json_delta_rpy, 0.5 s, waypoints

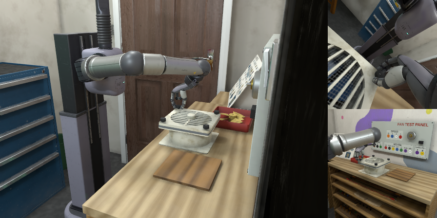R 431 -22 107, 0 1 -100, -99 14 0, 20, tips 13 23 104, 20 54 106, 5 55 106, -8 33 55. Base. Camera 777 -1035 463, -36 87 -33, 92 38 0

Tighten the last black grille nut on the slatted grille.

{"arm": {"position": {"x": 0.2, "y": 0.6, "z": -0.7}, "rotation": {"roll": -0.1, "pitch": -0.1, "yaw": -35.5}, "grip": 0.00, "thumb": {"thumb_x": 0.7, "thumb_y": 12.9, "thumb_z": -3.8}, "index": {"index_x": -0.7, "index_y": -8.8, "index_z": -2.5}, "middle": {"middle_x": 0.0, "middle_y": -7.0, "middle_z": -3.2}, "ring": {"ring_x": 0.0, "ring_y": 0.0, "ring_z": -3.0}}, "base": {"forward": 0.1, "left": 0.2, "turn_left": 0.0}}
